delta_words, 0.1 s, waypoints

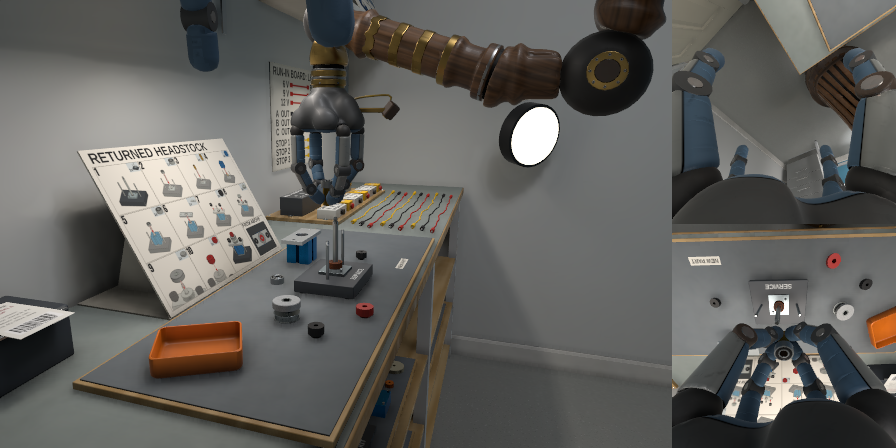R -13 136 821, 0 100 0, -90 0 -43, 12, tips 0 -15 180, 15 0 179, 0 16 179, -16 0 179. L -112 -47 249, 0 100 0, 14 0 99, 195, tips 0 110 179, 110 0 179, 0 -110 179, -110 0 179. Base. Camera 322, 0 23 97, 100 0 0

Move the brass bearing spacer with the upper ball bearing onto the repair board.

R left 12 down 10 near 15 ccw 1 tipright 1 close 12t500510494i488500494m500487493r513500493 L right 0 tipaway 0 B500500500
